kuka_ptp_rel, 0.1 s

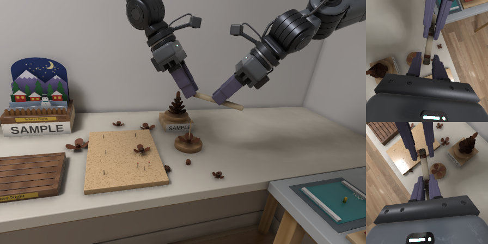R joints 39 50 -89 116 -18 -32 -124, 348 -60 182, 31 53 -79, 86 -50 0, 15. L joints 57 27 -87 84 -60 6 -160, 385 3 188, -29 -52 -81, -87 50 -1, 30. Torso joints 639. Base. Camera -144 221 354, 85 -33 -41, -32 -94 10

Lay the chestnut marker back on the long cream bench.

R: PTP_REL {A1 -0.43, A2 0.72, A3 -0.15, A4 0.38, A5 0.75, A6 0.08, A7 -0.48}
R: GRIP(0.1)
L: PTP_REL {A1 0.35, A2 0.69, A3 0.14, A4 0.33, A5 -0.35, A6 0.20, A7 0.11}
